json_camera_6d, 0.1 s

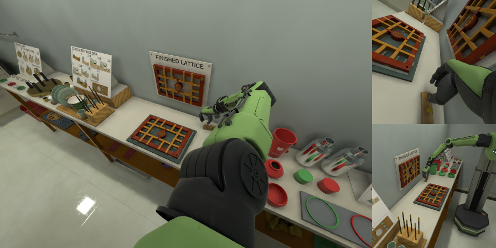R 129 -18 920, -1 68 74, -74 -50 45, 27, tips 15 26 124, 24 67 125, 6 67 125, -10 40 66. Base. Head -65 48. Camera 747, 0 -67 -74
{"arm": {"position": [0.129, -0.018, 0.920], "rotation": [-0.667, 0.543, -0.510, -0.745, -0.496, 0.446], "gripper": 0.027, "thumb": [0.015, 0.026, 0.124], "index": [0.024, 0.067, 0.125], "middle": [0.006, 0.067, 0.125], "ring": [-0.010, 0.040, 0.066]}, "base": [0.000, 0.000, 0.000], "head": [-1.134, 0.837]}

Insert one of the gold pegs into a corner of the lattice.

{"arm": {"position": [0.137, -0.021, 0.922], "rotation": [-0.681, 0.541, -0.494, -0.733, -0.506, 0.455], "gripper": 0.027, "thumb": [0.015, 0.026, 0.124], "index": [0.024, 0.067, 0.125], "middle": [0.006, 0.068, 0.125], "ring": [-0.010, 0.040, 0.066]}, "base": [0.000, 0.000, 0.000], "head": [-1.131, 0.838]}
